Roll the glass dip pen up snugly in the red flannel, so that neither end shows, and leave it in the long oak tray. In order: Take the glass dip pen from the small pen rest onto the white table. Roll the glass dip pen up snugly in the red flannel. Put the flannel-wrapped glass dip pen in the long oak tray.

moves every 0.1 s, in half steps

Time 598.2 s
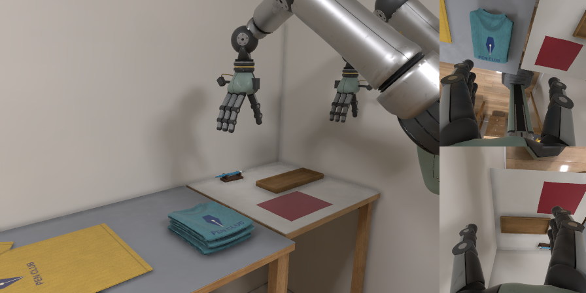C514 R622554591500600499431500428126t500425645i523574647m500574647r477574647e623463516 L516547508500600500569500572126t500576645i523426647m500426647r477426647e540466435

R501498498 L502498496
B501501503
B504505512
R500498496 L499500497 B508511524
B512517536
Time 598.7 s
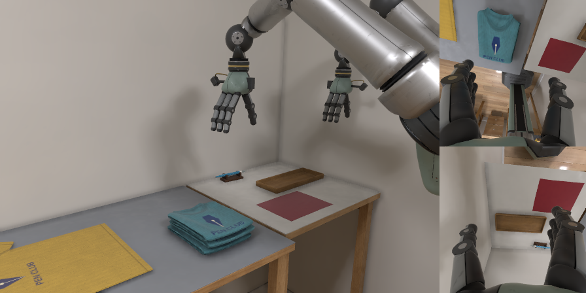C514 R611555590500600499434499425126t500425645i523574647m500574647r477574647e617463515 L510547501499600499565501576126t500576645i523426647m500426647r477426647e537466431

B516522547
B519527557
B522531566
B522533570
B524535575
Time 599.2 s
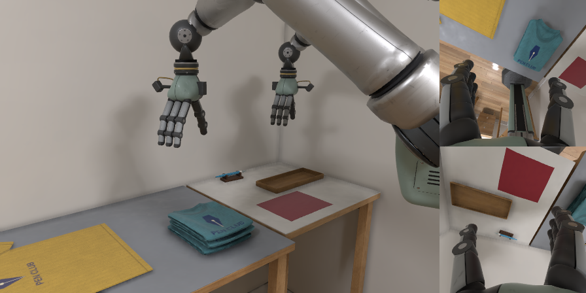C514 R555555571501600499454499411126t500425645i523574647m500574647r477574647e581463502 L476547462500600499546500589126t500576645i523426647m500426647r477426647e521466402

B524536578
B524536578
B524536575
B523534572
B521532568
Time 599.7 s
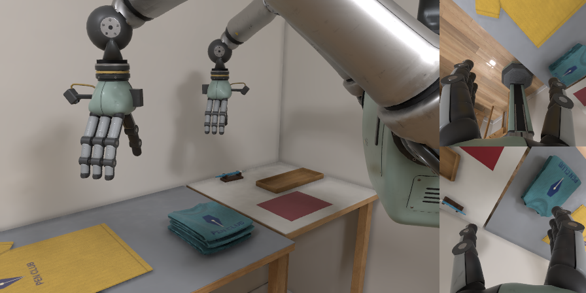C514 R496554533501600500480500402126t500425645i523574647m500574647r477574647e540463473 L451547406500600500519500598126t500576645i523426647m500426647r477426647e511466360

B519528560
B517524551
B513518540
B509512528
B506507517
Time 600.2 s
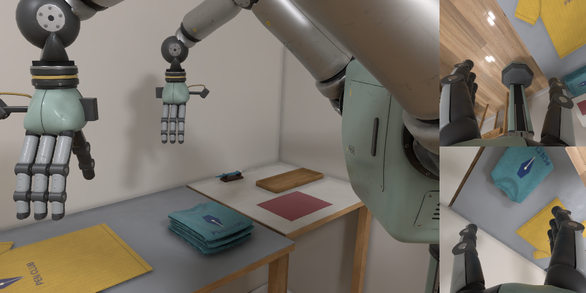C514 R468554505501600500496500400126t500425645i523574647m500574647r477574647e520463450 L444547372500600500504500600126t500576645i523426647m500426647r477426647e511466334

hold
hold
hold
hold
hold
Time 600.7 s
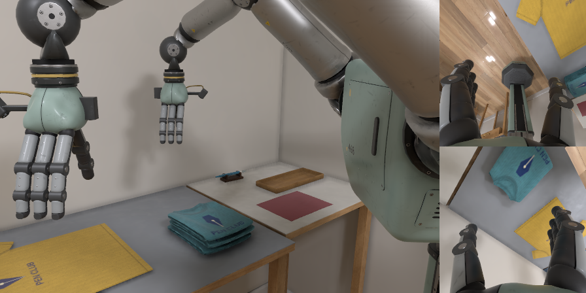C514 R468554505501600500496500400126t500425645i523574647m500574647r477574647e518463449 L445547372500600500503500600126t500576645i523426647m500426647r477426647e511466333

hold
hold
hold
hold
E487497
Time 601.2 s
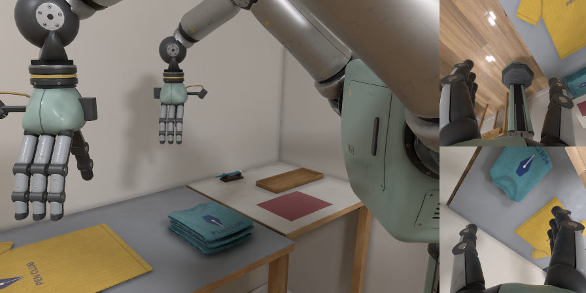C514 R468554505501600500496500400126t500425645i523574647m500574647r477574647e518463449 L445547372500600500503500600126t500576645i523426647m500426647r477426647e511466333

E462490
E428482
E396474
E372468
E360465
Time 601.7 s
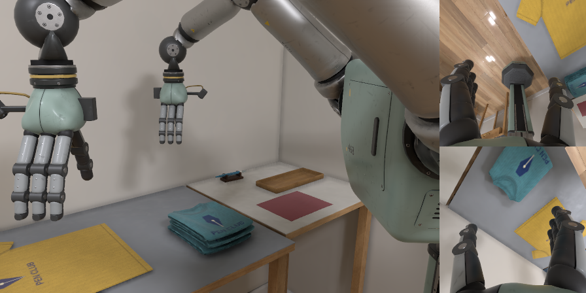C514 R468554505501600500496500400126t500425645i523574647m500574647r477574647e518463449 L444547372500600500503500600126t500576645i523426647m500426647r477426647e511466333

E365466
E382470
E411478
E447487
hold
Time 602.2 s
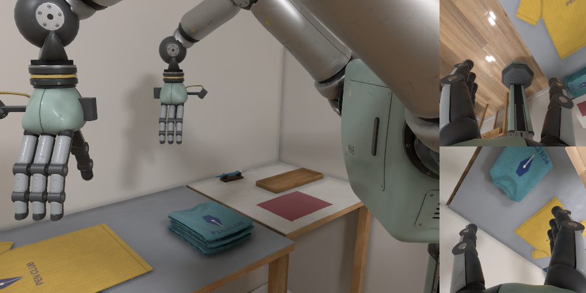C514 R468554505501600500496500400126t500425645i523574647m500574647r477574647e518463449 L445547372500600500503500600126t500576645i523426647m500426647r477426647e511466333

hold
hold
hold
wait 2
R507502509502498500500t500502500i500498500m500498500r500498500
R513508522504496501500t500505500i500495500m500495500r500495500
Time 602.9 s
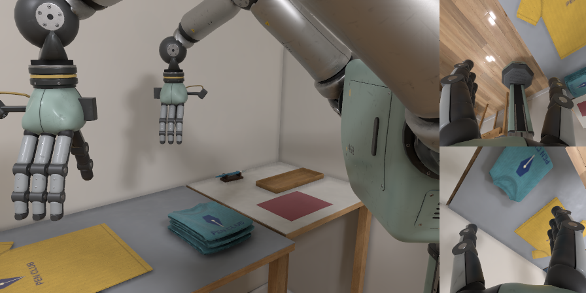C514 R468555505501600500497500400126t500425645i523573647m500573647r477573647e518463449 L445547372500600500503500600126t500576645i523426647m500426647r477426647e511466333

R523516539504494503500t500508500i500492500m500492500r500492500
R531522555506492503500t500510500i500490500m500490500r500490500
R539530570510490501500t500510500i500490500m500490500r500490500
R542534580512488504500t500508499i500490499m500490499r500490499
R547536587512486504500t500506499i500490499m500490499r500490499
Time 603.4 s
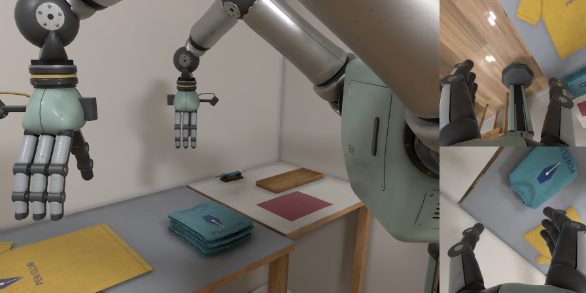C514 R476562521498600506505507400102t500439646i523558647m500558647r477558647e514468452 L445547372500600500503500600126t500576645i523426647m500426647r477426647e511466333

R549536587512486504500t500506500i500489500m500489500r500489500
R547536585512488504500t500507500i500489500m500489500r500489500
R545534585512488504500t500508500i500489500m500489500r500489500
R545534587512486502500t500509500i500489500m500489500r500489500
R547536587512486504500t500509499i500489500m500489500r500489500
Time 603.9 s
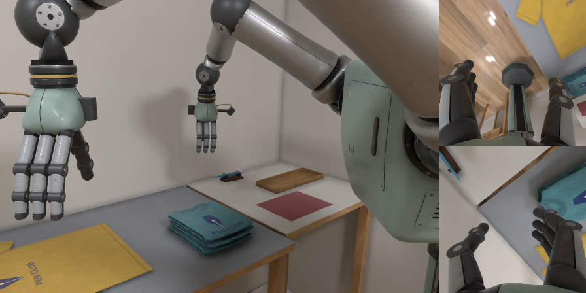C514 R488572546494599516517516403076t500448645i523541646m500541646r477541646e508476465 L445547372500600500503500600126t500576645i523426647m500426647r477426647e511466333

R547536585512488504500t500510499i500488500m500488500r500488500e492528559
R549536585514488504500t500510500i500490500m500490500r500490500e496528564
R545534585512486504500t500510500i500495500m500495500r500495500
R547534585512486504500t500510500i500497500m500497500r500497500
R545534585512486504500t500511500i500498500m500498500r500498500
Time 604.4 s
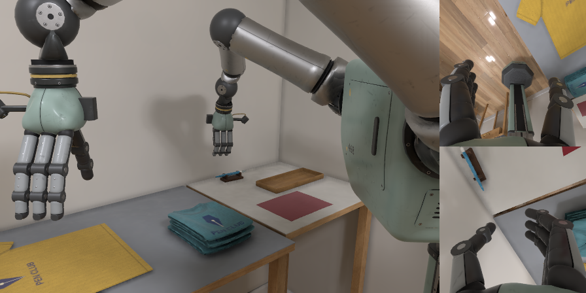C514 R499581567489597523528526407052t500460645i523530647m500530647r477530647e508484483 L445547372500600500503500600126t500576645i523426647m500426647r477426647e511466333

R547536585512486504500t500501500
R548536583512488504500t500504499i500496499m500496499r500496499
R546534583514488504500t500502500i500499500m500499500r500499500
R545534585514486504500t500505500
R547534585512486504500t500501500
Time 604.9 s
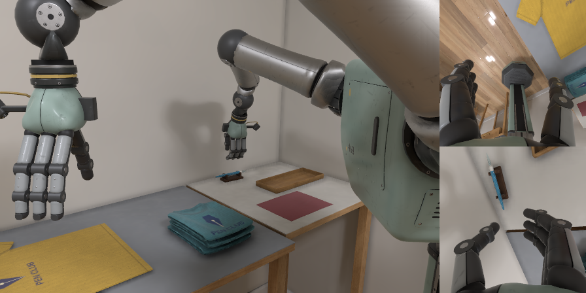C514 R512593594482593532539537416042t500467645i523527646m500527646r477527646e513495504 L445547372500600500503500600126t500576645i523426647m500426647r477426647e511466333

R547534585512488504500t500505500i500498500m500498500r500498500
R546534583511488506500t500502500i500501500m500501500r500501500
R541530572512488504500i500501500m500501500r500501500
R535524559510490503500
R523514541506494503500
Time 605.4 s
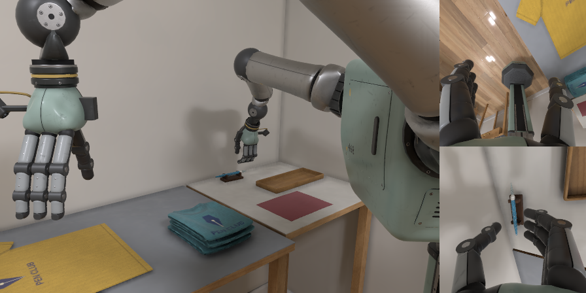C514 R523602615476589538547545424040t500470645i523528646m500528646r477528646e525506522 L445547372500600500503500600126t500576645i523426647m500426647r477426647e511466333

R515506524504496503500
R509502511
R506500503
hold
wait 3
R503496496
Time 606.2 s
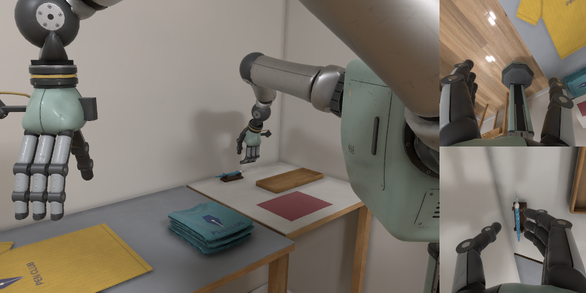C514 R525603619474588539548547426040t500470645i523528646m500528646r477528646e528508525 L445547372500600500503500600126t500576645i523426647m500426647r477426647e510466333

R503494496
R503494496
hold
hold
hold
R494506497t500503500i500497500m500497500r500497500
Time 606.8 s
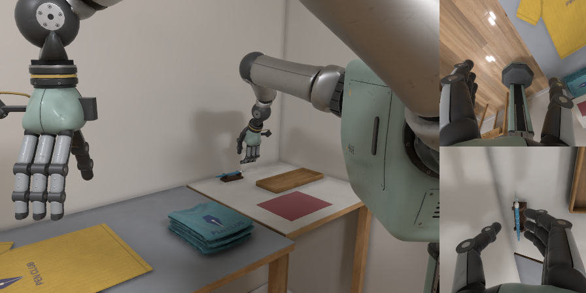C514 R525603619474588539548547426040t500470645i523528646m500528646r477528646e528508525 L445547372500600500503500600126t500576645i523426647m500426647r477426647e510466333

R487518494t500505500i500495500m500495500r500495500
R475532493502500498500
R467542492t500504500i500496500m500496500r500496500
R463548491t500501500i500499500m500499500r500499500
R469546492t500505499i500498500m500498500r500498500
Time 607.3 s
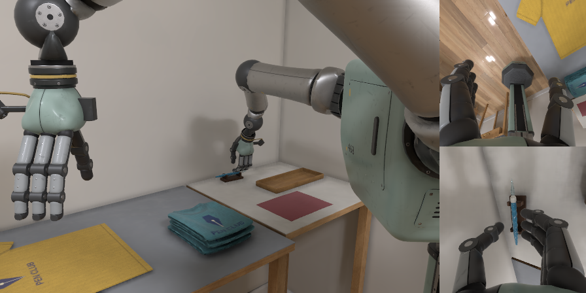C514 R516614617475588540548547426029t500475645i523522646m500522646r477522646e525514524 L444547372500600500503500600126t500576645i523426647m500426647r477426647e510466333

R476538497t500502500
R485530504t500503500
R491526507t500500501
R493524509t500502500i500499500m500499500r500499500
R495516507t500499500
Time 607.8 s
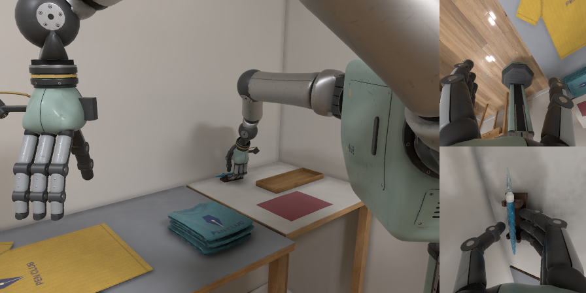C514 R513622619475588540548547426024t500478645i523520646m500520646r477520646e527521525 L445547372500600500503500600126t500576645i523426647m500426647r477426647e510466333

R497510504
R500508502t500499500i500502501m500502501r500502501
hold
Rm500504501r500504501
Ri500504502m500504502r500504502
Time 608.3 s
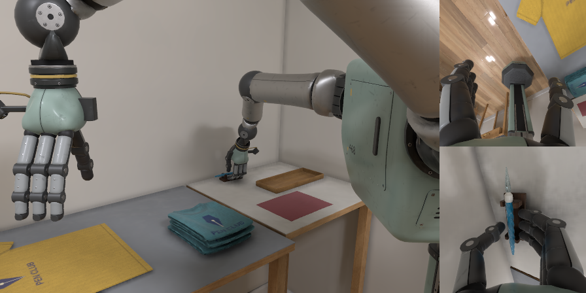C514 R513623619475588540548547426023t500477645i523519646m500519646r477518646e528522526 L445547372500600500503500600126t500576645i523426647m500426647r477426647e510466333

Rt500504501m500499501r500505502
Rt500507500i500503501
hold
Rt500508499m500501501r500503501
Rt500508498
Rt500508498
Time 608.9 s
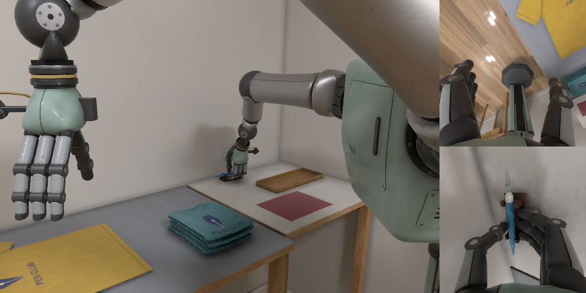C514 R512623620475588540548547426016t500484645i523519646m500517646r477519646e528522526 L445547372500600500503500600126t500576645i523426647m500426647r477426647e510466333

Rt500508498r500502501
R502508498
hold
hold
R503502496
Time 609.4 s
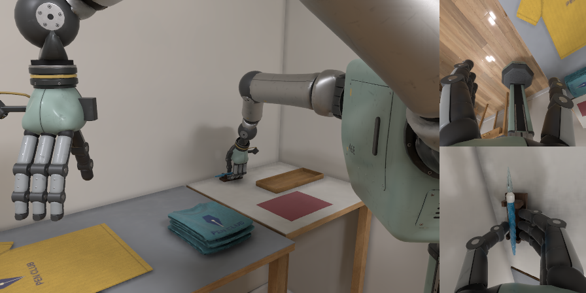C514 R512623620475588540548547426014t500486645i523519646m500517647r477519646e528522526 L445547372500600500503500600126t500576645i523426647m500426647r477426647e510466333

R503496494
R507482491
R510468483e489470491
R518454472500500500500
R527448461498498498500i500501500
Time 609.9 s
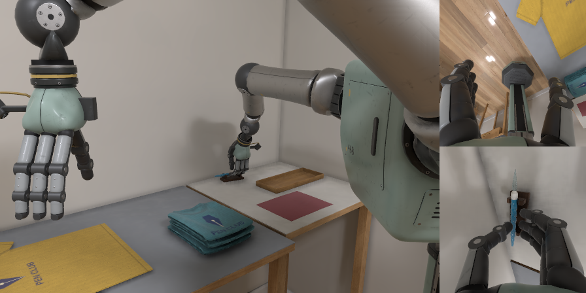C514 R515616616475588539549547426009t500491643i523521647m500518647r477520647e525516524 L445547372500600500503500600126t500576645i523426647m500426647r477426647e511466333

R541456447496498497500
R553468436493496495500
R564478428489496492500t500501500
R571486423487494490500
R575492419487494490500
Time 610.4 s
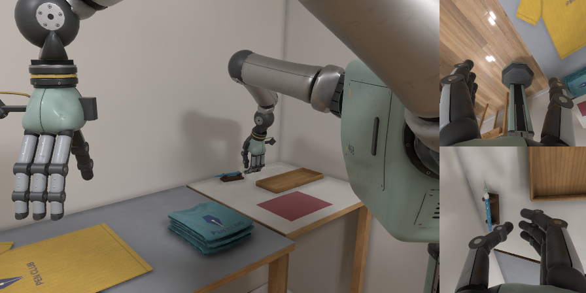C514 R531609597479593531554538425008t500492643i523522647m500518647r477520647e519507517 L445547372500600500503500600126t500576645i523426647m500426647r477426647e511466333

R575494417487494492500
R575496417487494492500
R577498417487494490500
R577504417487496490500e498498498
R575508417487498490500
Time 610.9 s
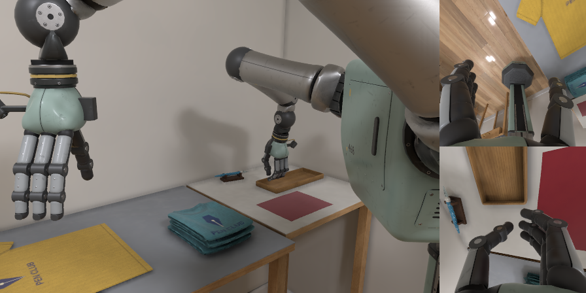C514 R551609575485597521560525424008t500492643i523522647m500518647r477520647e518505514 L445547372500600500503500600126t500576645i523426647m500426647r477426647e510466333

R573512419487498492500
R577514417489500492500
R575514419489500492500
R573514421489500492500
R566512428491500493500
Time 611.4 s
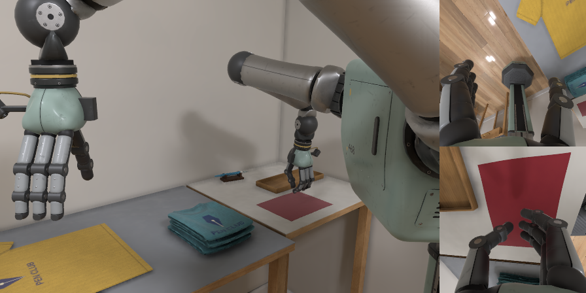C514 R570613554492599511561514422008t500492643i523522647m500518647r477520647e519508516 L445547372500600500503500600126t500576645i523426647m500426647r477426647e510466333

R554510439493500493500
R538506457495500495500
R524504473496500497500
R514502486
R507500493
